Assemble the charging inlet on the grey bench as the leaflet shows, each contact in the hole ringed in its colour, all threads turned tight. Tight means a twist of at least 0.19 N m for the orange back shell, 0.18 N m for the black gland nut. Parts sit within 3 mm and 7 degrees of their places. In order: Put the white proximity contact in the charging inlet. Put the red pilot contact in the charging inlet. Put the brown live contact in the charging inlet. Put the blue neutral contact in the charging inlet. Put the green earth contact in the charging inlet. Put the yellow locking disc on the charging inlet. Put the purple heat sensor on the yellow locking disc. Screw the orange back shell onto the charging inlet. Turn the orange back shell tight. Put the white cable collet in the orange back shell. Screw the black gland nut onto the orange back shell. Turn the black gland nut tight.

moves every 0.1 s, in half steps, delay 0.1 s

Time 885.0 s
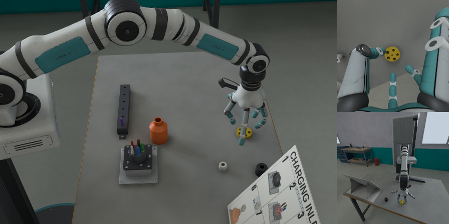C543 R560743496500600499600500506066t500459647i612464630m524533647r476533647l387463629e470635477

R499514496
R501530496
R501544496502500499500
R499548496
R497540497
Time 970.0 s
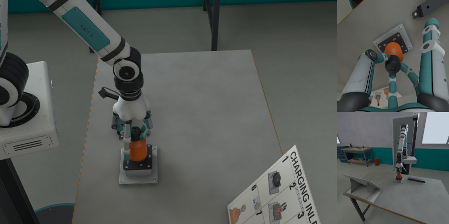C543 R471721462500600499600501503032t500476646i600468640m514520647r486519646l410471645e407579460

R501500497500606500500
R501498497500606500500
R499498498500606500500
R499500498500606500500
R499500498500606500500
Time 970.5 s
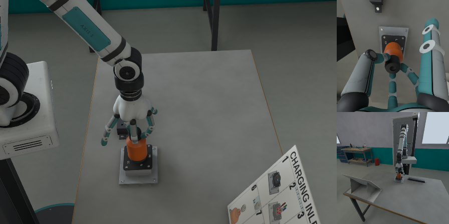C543 R471721462499600499557500418032t500476646i600468640m514520647r485519646l410471645e407579460

R499498498499606498500
R499500498499600498500m490487492r511488492l501500500
R499500498500580500500
R499498498500564500500
R499498498500558500500
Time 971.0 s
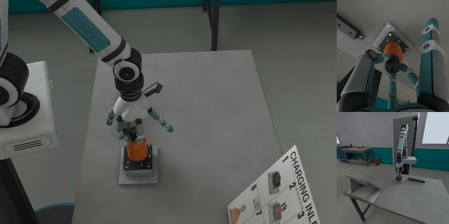C543 R471721462499600500473500404032t500476646i600468640m514520647r486519646l411471645e408579460

R499498498502558499500
R501498497500558500500
R501498497500558500500
R501498497500558500500m488488492r508486492
R501498497500560500500
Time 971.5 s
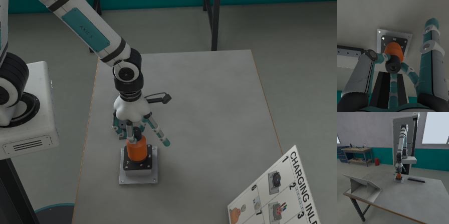C543 R471721462499600501431500428032t500476646i600468640m516519647r488521646l411471645e407579460

R501498497500560500500m485490491r505483491
R499498498500550500500
R497498499500528500500m483493492r503480491
hold
Rm483495493r501478491
